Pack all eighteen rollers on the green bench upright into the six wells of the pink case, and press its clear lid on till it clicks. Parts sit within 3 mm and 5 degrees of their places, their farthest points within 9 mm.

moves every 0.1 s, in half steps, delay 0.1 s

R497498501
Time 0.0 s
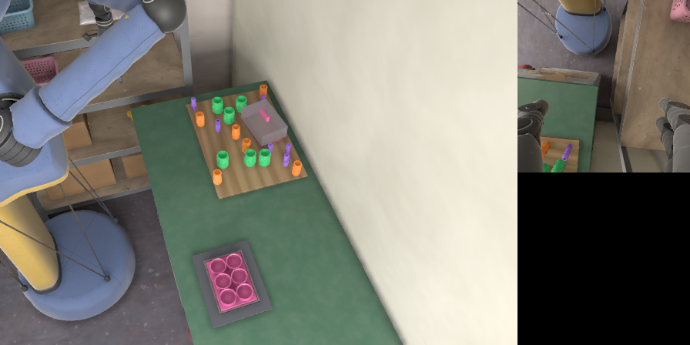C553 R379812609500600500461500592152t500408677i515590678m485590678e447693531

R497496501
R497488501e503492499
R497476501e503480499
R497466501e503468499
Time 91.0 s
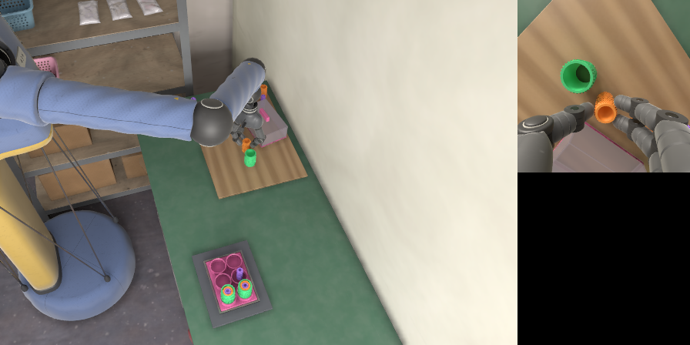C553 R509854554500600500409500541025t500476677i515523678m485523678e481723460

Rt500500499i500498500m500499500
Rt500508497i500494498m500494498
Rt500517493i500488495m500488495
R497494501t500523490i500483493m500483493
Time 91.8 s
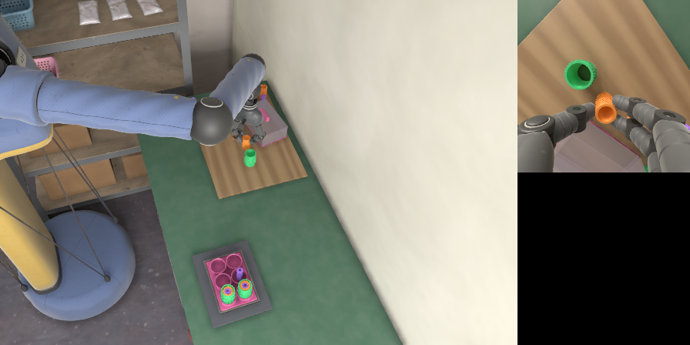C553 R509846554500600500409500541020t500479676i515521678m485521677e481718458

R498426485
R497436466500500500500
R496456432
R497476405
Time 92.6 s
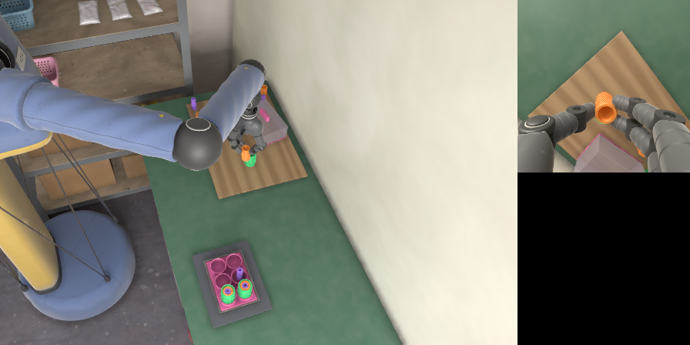C553 R509832521501600501409500541020t500479676i515521678m485521677e475709425

R494494394
R495496392
R495494392e458496414
R497494393e456494415
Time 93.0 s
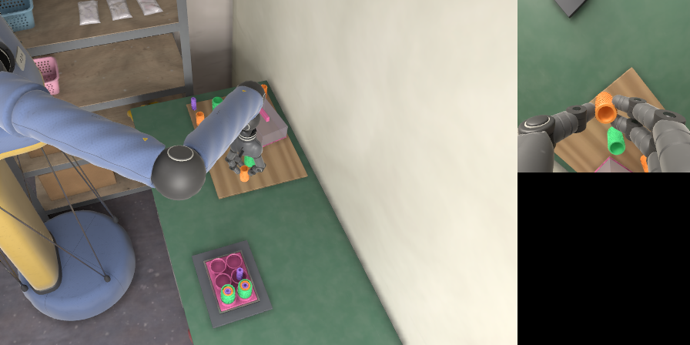C553 R508832497500600501409500541020t500479676i515521678m485521677e466708405

R496494395e454502421
R496494395e451502422
R496494395e449504425
R494494394e445504425
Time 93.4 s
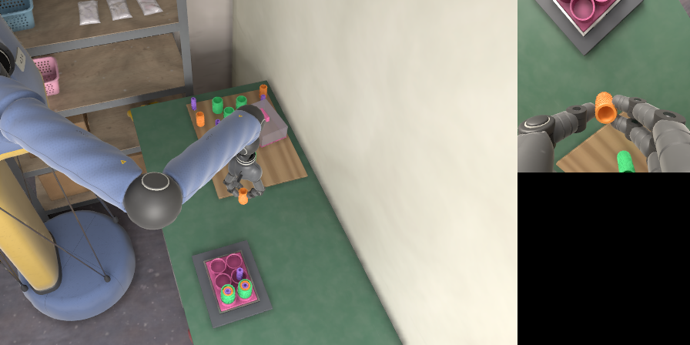C553 R508831473500600501409500541020t500479676i515521678m485521677e455708386

R495494392e445504432
R495494392
R496494395
R494496394
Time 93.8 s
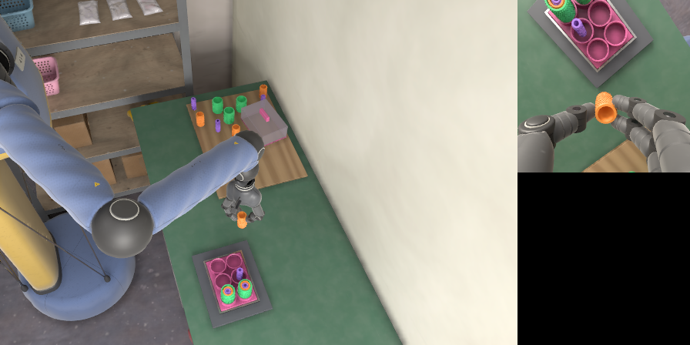C553 R507830449500600501409500541020t500479676i515521678m485521677e441709371

R494494394
R495496396
R496500409
R497504424
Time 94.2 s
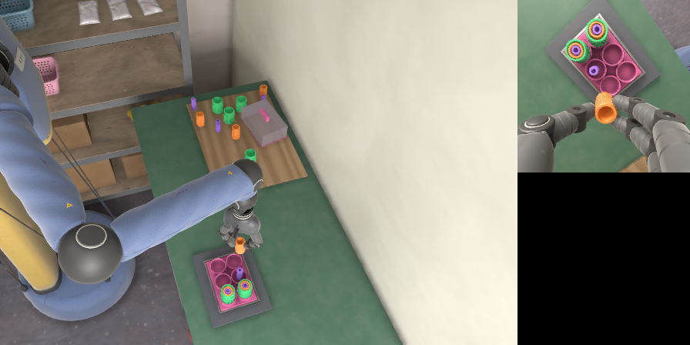C553 R507830426500600501409500541020t500479676i515521678m485521677e429711359

R496514444
R496520465
R499512483
hold
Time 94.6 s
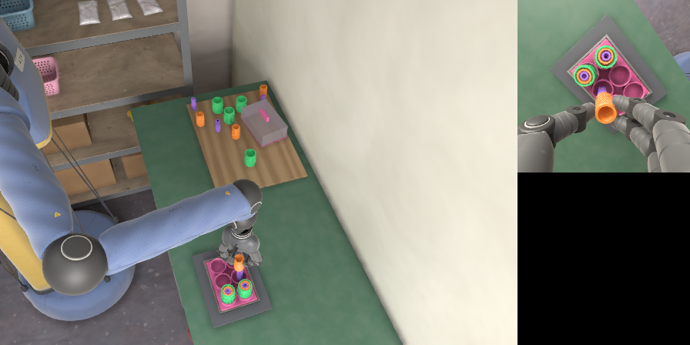C553 R507834417500600500409500541020t500479676i515521678m485521677e425713356

R496496502
hold
hold
hold
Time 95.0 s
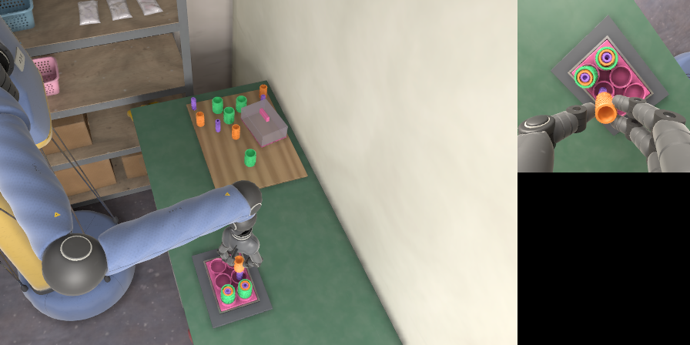C553 R507834417500600500409500541020t500479676i515521678m485521677e425713356

R500504500501502503500
R503514502500500504500
R502520501500500504500
R497524501
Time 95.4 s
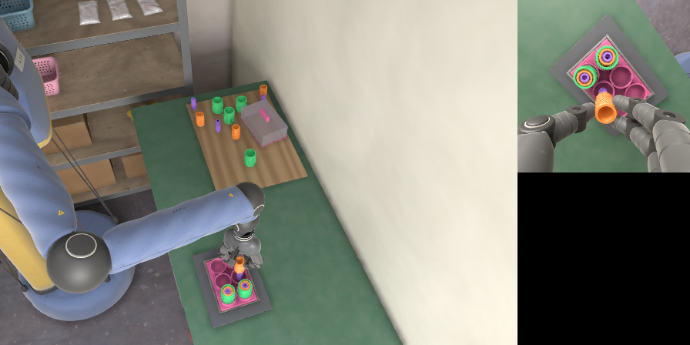C553 R507838417497600500409497542020t500479676i515521678m485521677e427713358

R496530502e514500508
R496534502
R497536501
R494538499
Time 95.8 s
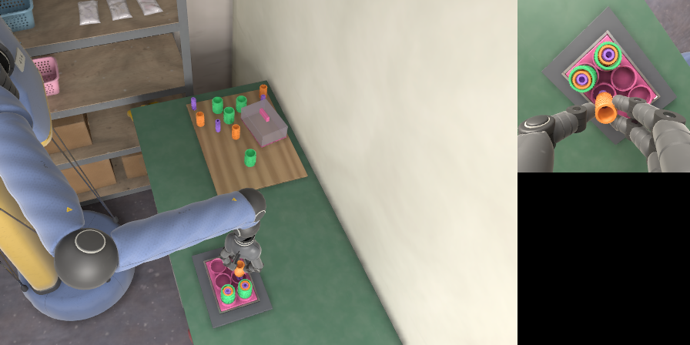C553 R507846417497600500409497542020t500479676i515521678m485521677e430714360

R496532500
R496522502
R496514502
R496506502
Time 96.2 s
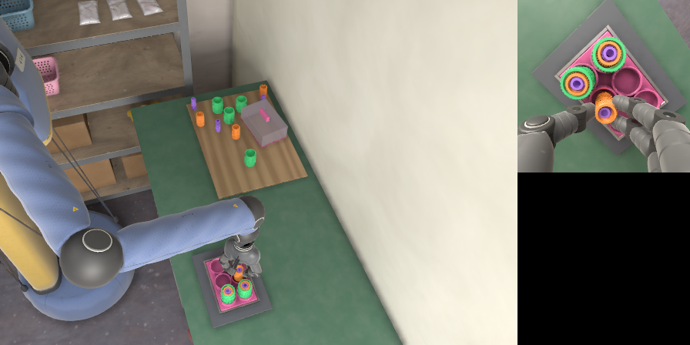C553 R507852417497600500409497542020t500479676i515521678m485521677e431716361

R497500501
R497498501
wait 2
R497498501500498500500t500510497i500491497m500492498
R497498501500496500500t500499500i500499500m500499500
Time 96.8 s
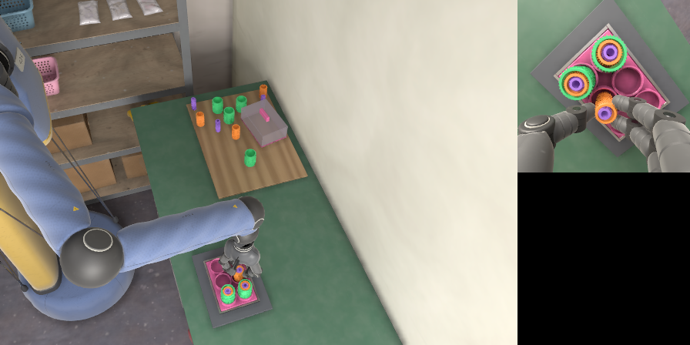C553 R507852417497600500409497542020t500479676i515521678m485521677e431716361

Rt500499500i500501500m500501500
R497498501500502500500t500498500i500503500m500503500
R497498501500502500500t500497500i500504500m500504500
R497496501500498500500t500492500i500509500m500508500
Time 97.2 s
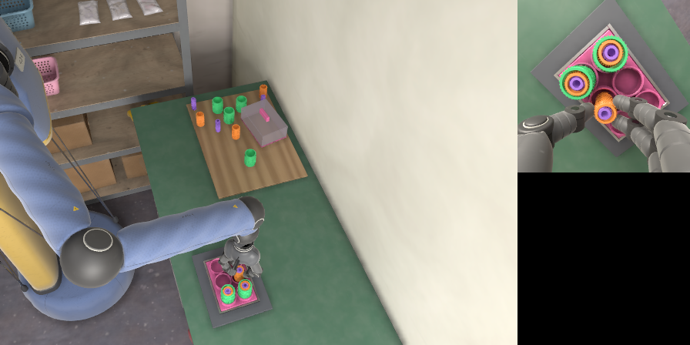C553 R507852417497600500409497541025t500476676i515523678m485523678e431716361

R496478502499496497500t500487500i500513500m500513500
R495458504
R496446519500500496500
R500444539500502496500
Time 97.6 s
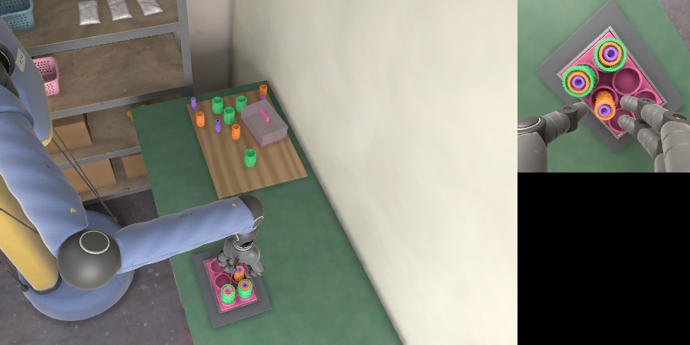C553 R507847418499600500408499540050t500463676i515536678m485535678e428715359

R502460571t500499500e532486524
R504480598e554486546
R505492608
R503496607
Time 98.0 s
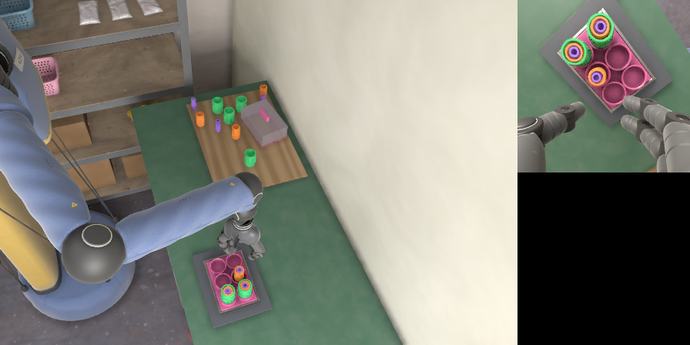C553 R508840435500600500408500540052t500462676i515537678m485537678e438712367

R502496606
R500496608e559498561
R502496606e559496566
R503496607e557498572
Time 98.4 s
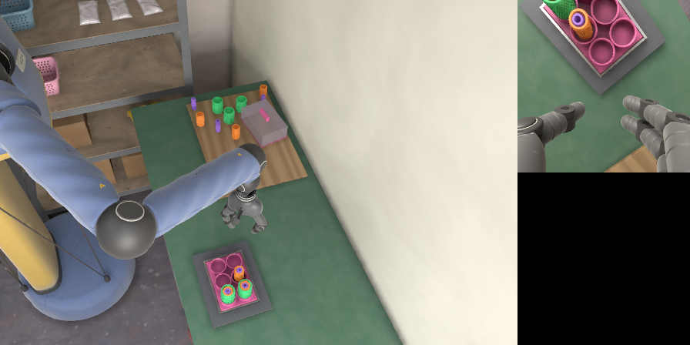C553 R509840458500600500408500540052t500462676i515537678m485537678e451711381

R503498607500502500500
R503498607
R502496606
R502496606e547504577
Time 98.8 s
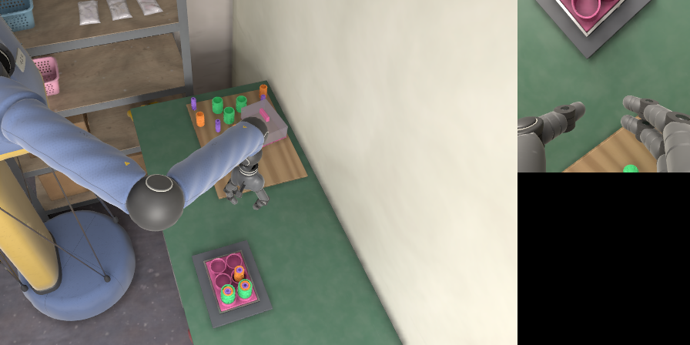C553 R511840482500600500409500541052t500462676i515537678m485537678e462712398

R502496606e545504581
R502496606e543504584
R502498606e540510585
R503496607e536510587
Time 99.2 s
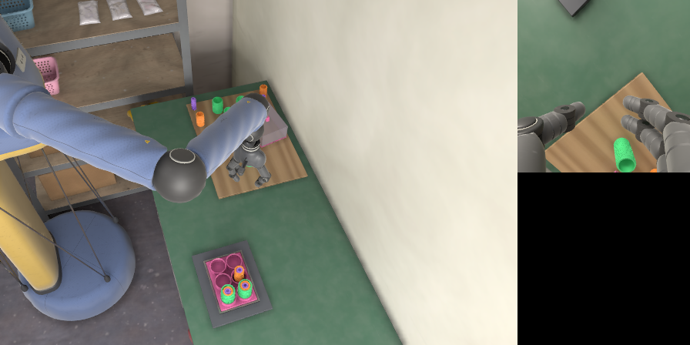C553 R512840505500600500409500541052t500462676i515537678m485537678e472712417

R502498606e532510590
R501498603501502498500e531508589
R501504592
R501508575
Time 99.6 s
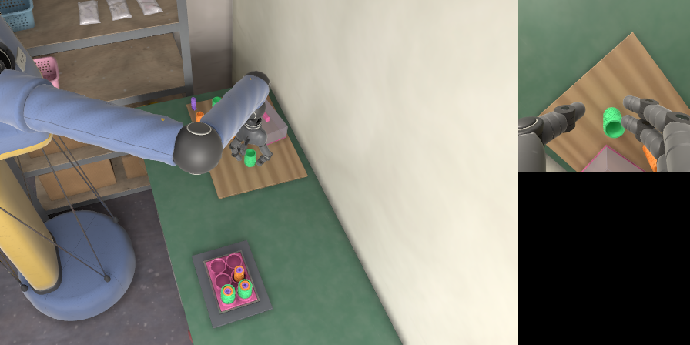C553 R513841528500600500409500542052t500462676i515537678m485537678e478714437

R500514554
R500518535
R497512517
R497502505
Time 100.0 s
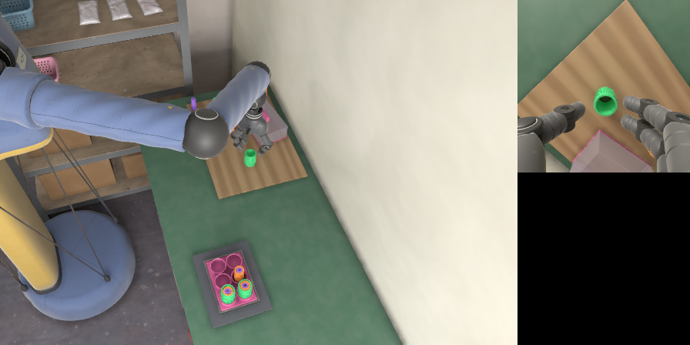C553 R513845538500600500409500542052t500462676i515537678m485537678e480717445

hold
hold
R496512502
R496526502t500503500i500497500m500498500
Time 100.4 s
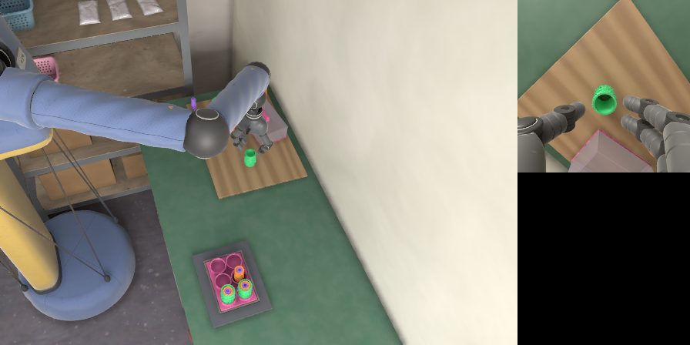C553 R513845539500600500409500542052t500462676i515537678m485537678e480718445

R497534501t500501500i500498500
R499530502t500503500i500497500m500497500
R497522501t500500501i500499500m500499500
R497512501i500501500
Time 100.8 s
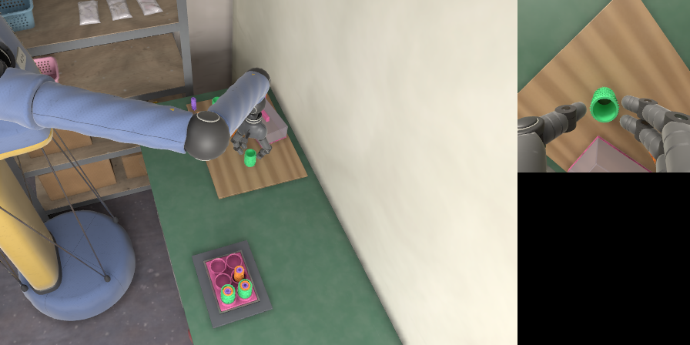C553 R513853539500600500409500542048t500464676i515534678m485535678e480722446

Rt500499500i500501500
hold
hold
Rt500505500i500495500m500495500
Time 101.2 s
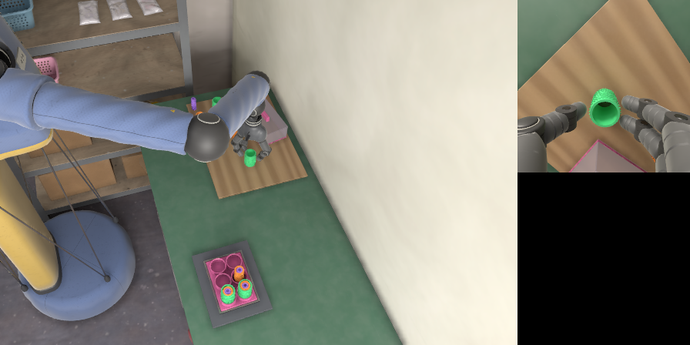C553 R513854539500600500409500542049t500463677i515535678m485535678e480722446

hold
Rt500505500i500495500m500495500
Rt500505500i500495500m500495500
Rt500505500i500495500m500495500
Rt500499500i500499500m500499500
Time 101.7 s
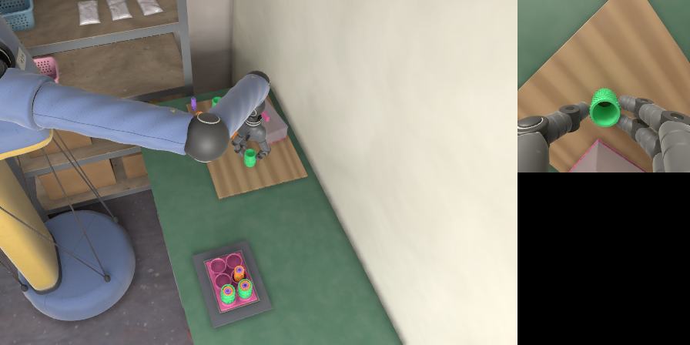C553 R513854539500600500409500542036t500470677i515529678m485528678e480722446

Rt500508497i500494498m500495498
Rt500517494i500488496m500489496
Rt500523492i500483495m500484495
Ri500484495
R497488498i500483495m500483495e499492497
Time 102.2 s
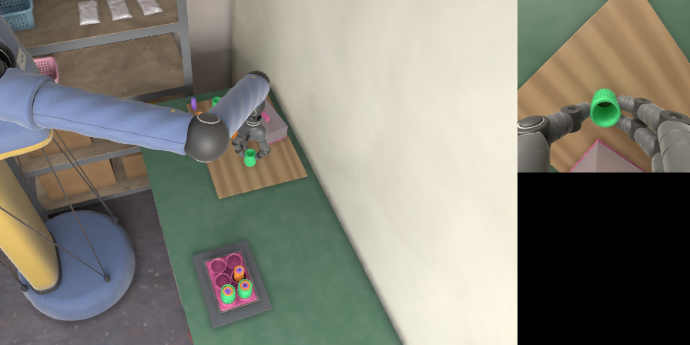C553 R513854539500600500409500542033t500472676i515528678m485527677e480722446

R496472488
R496462465
R494464429
R492468404
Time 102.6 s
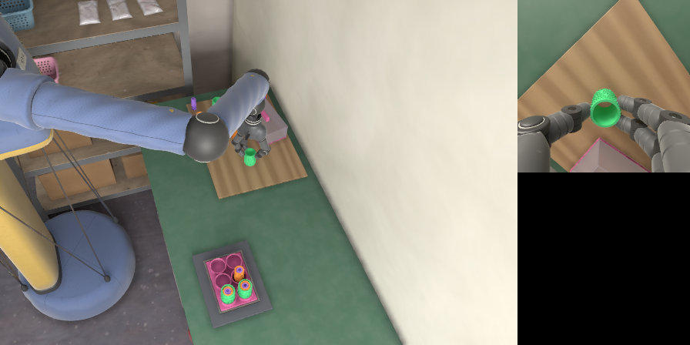C553 R513849533501600500409500542033t500472676i515528678m485527677e478718437

R491474394
R491480394
R491482394e468482413
R493480395e467480415
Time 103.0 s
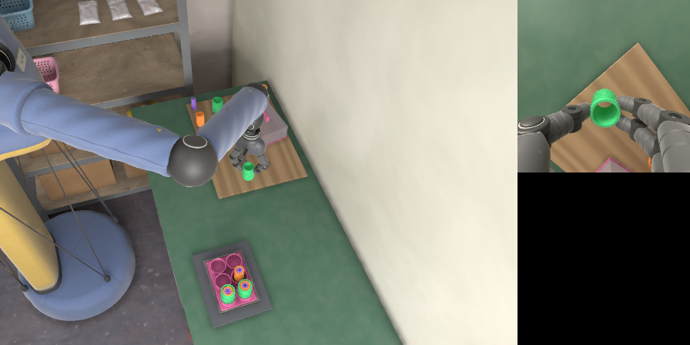C553 R512844509501600501409500542033t500472676i515528678m485527677e471714416

R493478395e461486413
R490482393
R492480393
R492480393
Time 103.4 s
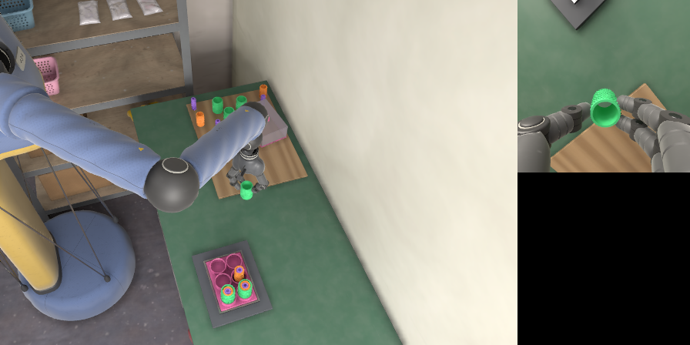C553 R510840486501600501409500542033t500472676i515528678m485527677e461711396

R492480393
R492482393e446494430
R491480394e446494435
R493478395e443496433
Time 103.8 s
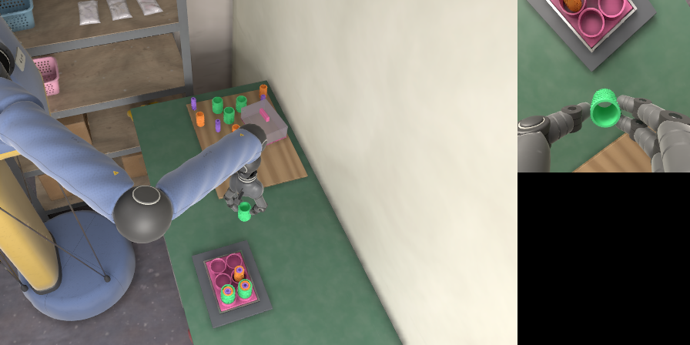C553 R509837461501600501409500542033t500472676i515528678m485527677e448710378

R491480394
R490482393
R491482394
R493484400
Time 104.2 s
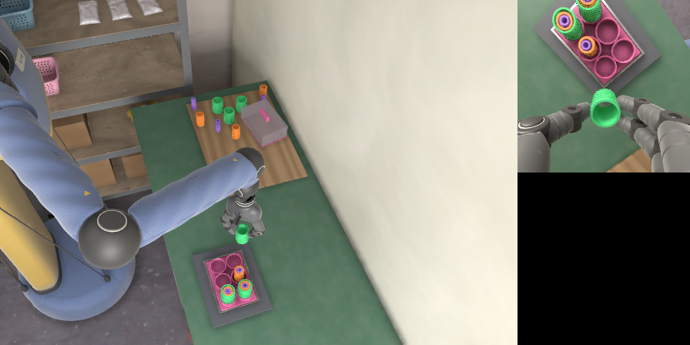C553 R508833437500600501409500542033t500472676i515528678m485527677e434711364

R493488411
R495498431
R496512453
R497514475
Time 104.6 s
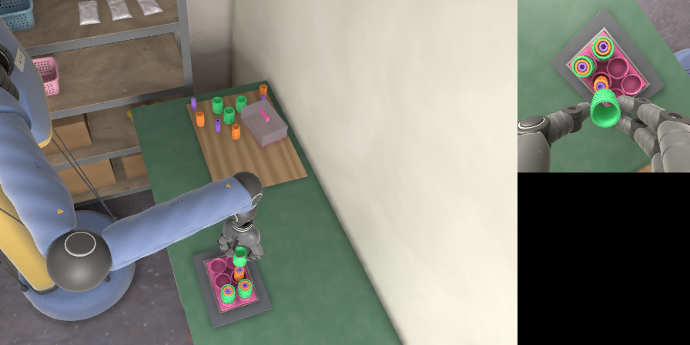C553 R507832420500600501409500542033t500472676i515528678m485527677e425712357

R496506491
hold
R497496501
hold
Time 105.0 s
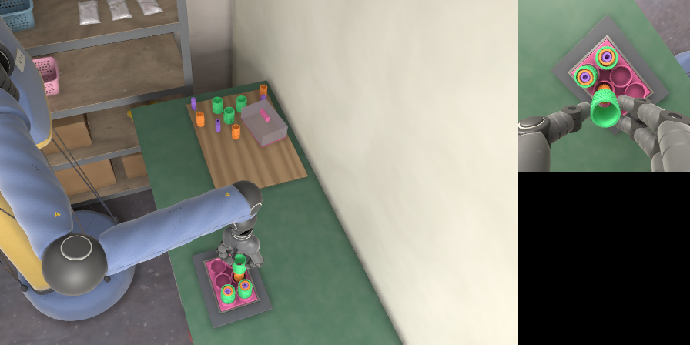C553 R507834417500600500409500542033t500472676i515528678m485527677e425713356

R497500501
R499510502499500502500
R499518502500500504500
R498520503
R499526502e512500507
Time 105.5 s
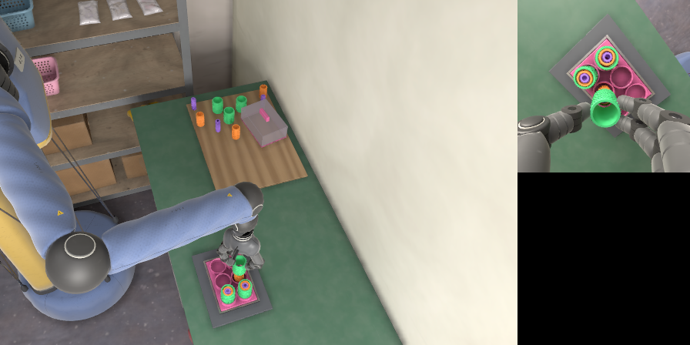C553 R507838417498600500409498542033t500472676i515528678m485527677e427713358

R497534501
R497536501
R496538502
R497532501
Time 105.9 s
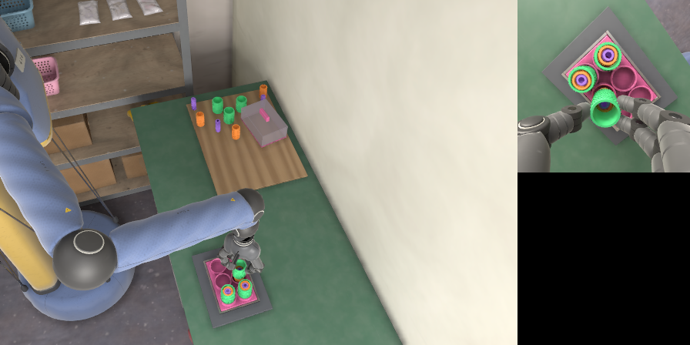C553 R507846417498600500409498542033t500472676i515528678m485527677e430714360

R497526501
R497518501
R496510502
R496504502
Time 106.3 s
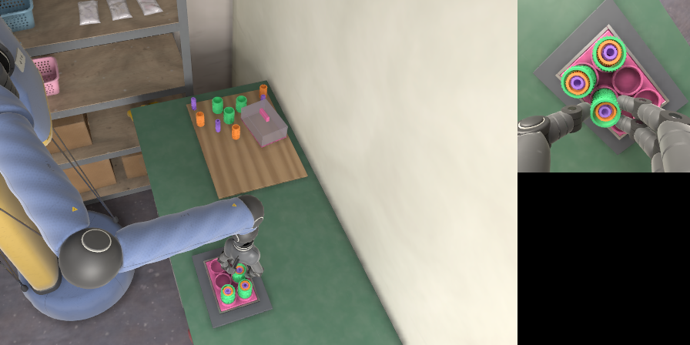C553 R507852417498600500409498542033t500472676i515528678m485527677e431716361

hold
hold
R497496501
hold
hold
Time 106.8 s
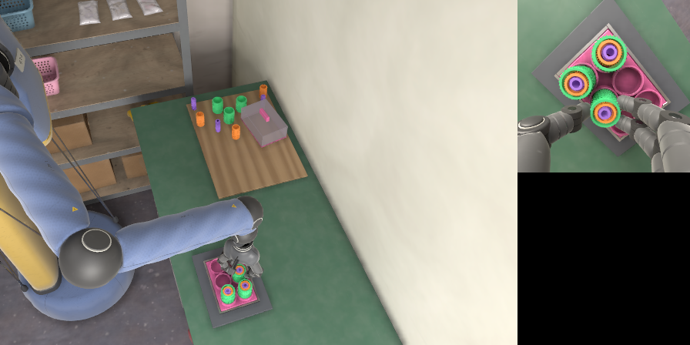C553 R507852417498600500409498542033t500472676i515528678m485527677e431716361

hold
R497498501500498500500t500513496i500489497m500490497
R497500501500496500500t500502500i500498500m500498500
Rt500499500i500501500m500501500
R496498502500502500500t500498500i500502500m500502500
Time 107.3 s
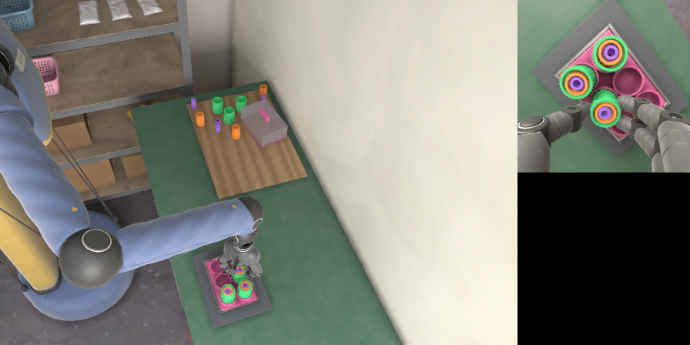C553 R507852417498600500409498540036t500470676i515529678m485528678e431716361

Rt500497500i500503500m500503500
R499496502501498498500t500494500i500506500m500506500
R499478502499496497500t500494500i500506500m500506500
R495456504i500504500
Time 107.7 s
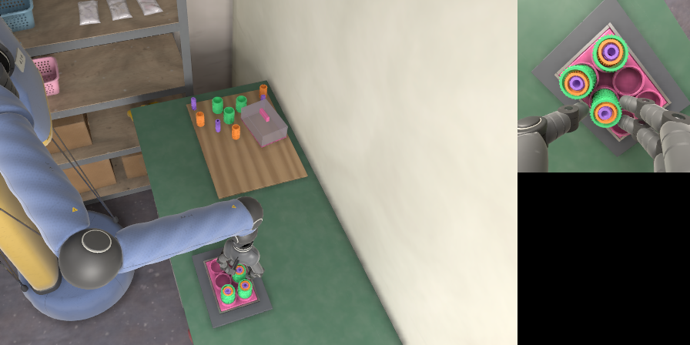C553 R507851417499600500408499540047t500465676i515534678m485534678e430715360

R491444523
R489444545501500498500
R485460575
R481480598e545492534
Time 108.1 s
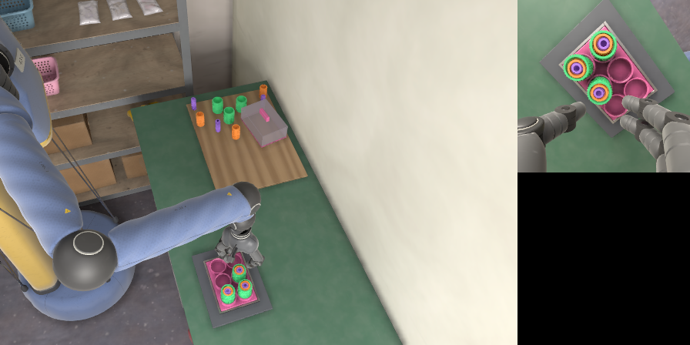C553 R506840427501600501408500540050t500463676i515536678m485536678e430714360

R481494610499500502500e555492547
R481498612e555496552
R476498609e552504550
R476496609e553498555
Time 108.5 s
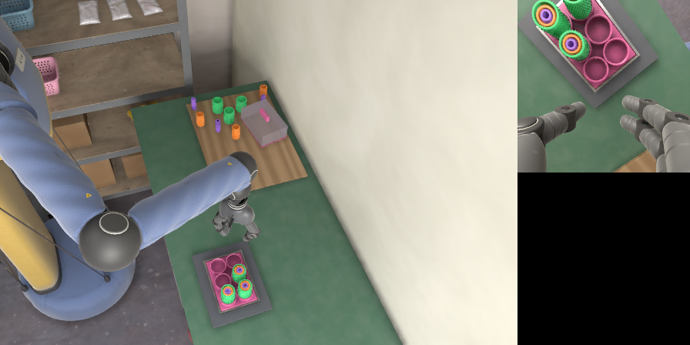C553 R502840451500600500408500540050t500463676i515536678m485536678e442712371

R477496608
R479496609
R479498609
R479498609e552504569
